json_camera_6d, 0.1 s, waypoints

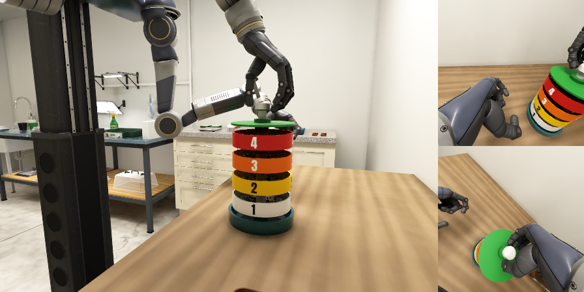R 94 -91 569, -21 95 22, 94 26 -23, 38, tips 15 20 124, 21 73 126, 4 73 125, -12 74 122, -28 75 109. L 159 -14 740, -26 81 -53, -93 -5 38, 29, tips 16 -16 107, 16 -77 108, 6 -43 74, -10 -40 66, -22 -40 59. Base. Camera 268, -1 -99 -16
{"right": {"position": [0.094, -0.091, 0.569], "rotation": [0.277, -0.155, 0.948, 0.937, 0.262, -0.231], "gripper": 0.038, "thumb": [0.015, 0.020, 0.124], "index": [0.021, 0.073, 0.126], "middle": [0.004, 0.073, 0.125], "ring": [-0.012, 0.074, 0.122], "little": [-0.028, 0.075, 0.109]}, "left": {"position": [0.159, -0.014, 0.740], "rotation": [-0.276, -0.588, -0.760, -0.925, -0.051, 0.376], "gripper": 0.029, "thumb": [0.016, -0.016, 0.107], "index": [0.016, -0.077, 0.108], "middle": [0.006, -0.043, 0.074], "ring": [-0.010, -0.040, 0.066], "little": [-0.022, -0.040, 0.059]}, "base": [0.000, 0.000, 0.000]}

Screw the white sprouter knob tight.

{"right": {"position": [0.093, -0.091, 0.568], "rotation": [-0.172, -0.157, 0.973, 0.961, 0.189, 0.200], "gripper": 0.038, "thumb": [0.015, 0.020, 0.124], "index": [0.021, 0.073, 0.126], "middle": [0.004, 0.074, 0.125], "ring": [-0.012, 0.074, 0.122], "little": [-0.028, 0.075, 0.109]}, "left": {"position": [0.160, -0.013, 0.740], "rotation": [-0.277, -0.585, -0.762, -0.925, -0.053, 0.377], "gripper": 0.030, "thumb": [0.016, -0.017, 0.107], "index": [0.016, -0.077, 0.108], "middle": [0.006, -0.044, 0.073], "ring": [-0.010, -0.040, 0.066], "little": [-0.021, -0.040, 0.059]}, "base": [0.000, 0.000, 0.000]}
